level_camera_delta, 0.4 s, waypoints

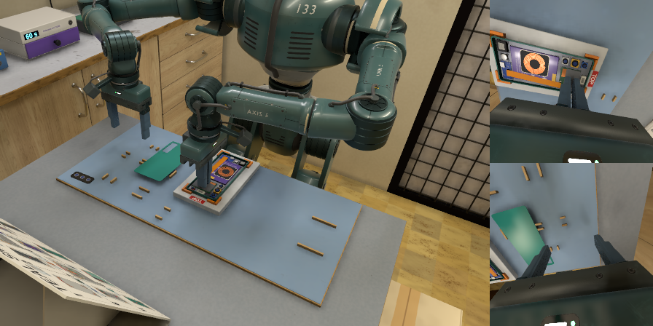R -243 547 822, 0 100 0, -90 0 45, 84. L -48 569 667, 0 100 0, -47 0 -89, 5. Base. Camera 616, 5 61 79, 100 -8 0

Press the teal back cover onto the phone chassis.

R570513465495499503500 L542468485500500500540
